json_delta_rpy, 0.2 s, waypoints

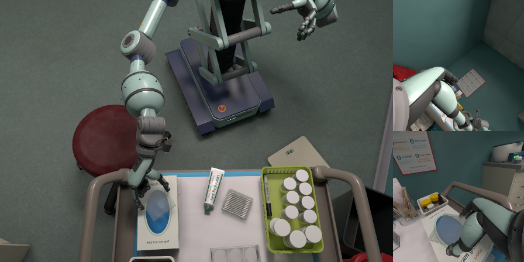R 750 -591 891, 63 17 -76, 25 -97 0, 51, tips 15 2 124, 15 91 126, 6 45 64, -10 42 57. L 443 -36 1087, 20 -98 5, -96 -21 -20, 96, tips 15 12 123, 21 -106 124, 4 -106 125, -13 -107 122. Camera 936 -530 1776, -35 14 -93, 37 93 0

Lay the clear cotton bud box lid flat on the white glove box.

{"right": {"position": {"x": 2.4, "y": -1.4, "z": -6.9}, "rotation": {"roll": 0.4, "pitch": -0.1, "yaw": 0.5}, "grip": 0.38, "thumb": {"thumb_x": 0.1, "thumb_y": 6.5, "thumb_z": 0.4}, "index": {"index_x": -0.2, "index_y": -5.9, "index_z": 0.0}, "middle": {"middle_x": 0.0, "middle_y": 0.0, "middle_z": 0.1}, "ring": {"ring_x": 0.0, "ring_y": 0.0, "ring_z": 0.1}}}
